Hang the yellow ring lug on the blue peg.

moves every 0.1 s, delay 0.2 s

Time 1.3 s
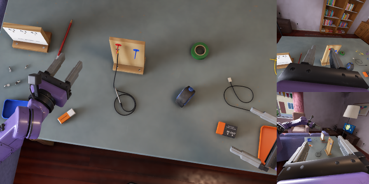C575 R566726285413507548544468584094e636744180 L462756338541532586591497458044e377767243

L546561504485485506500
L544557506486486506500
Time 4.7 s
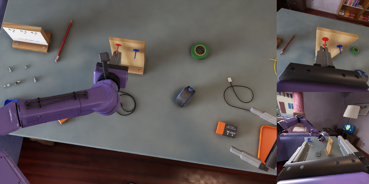C575 R567726285413507548544468584094e636744180 L489789353513560579599500484004e405738283

L509502483
L519507484
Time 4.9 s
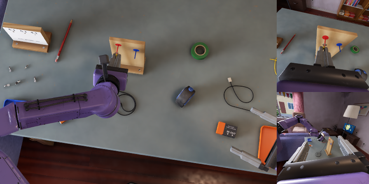C575 R567726285413507548544468584094e636744180 L489789351513560579599500484004e404738283

L528512486
L532514492
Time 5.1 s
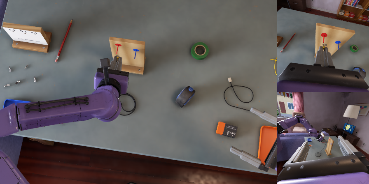C575 R566726285413507548544468584094e636744180 L490789348513560579599500485004e404737283

L530514497
L523511501
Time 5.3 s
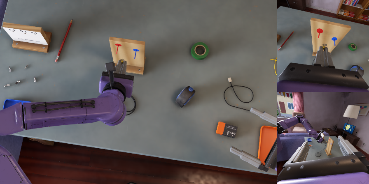C575 R566726285413507548544468584094e636744180 L494791346512560579599500485004e407736285

L514507504
L507504504
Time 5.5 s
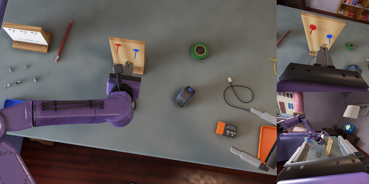C575 R567726285413507548544468584094e636744180 L499793346512560579599500485004e412736288

hold
hold
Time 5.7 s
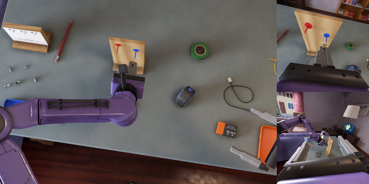C575 R567726285413507548544468584094e636744180 L501794347512560579599500485004e415735289

hold
hold
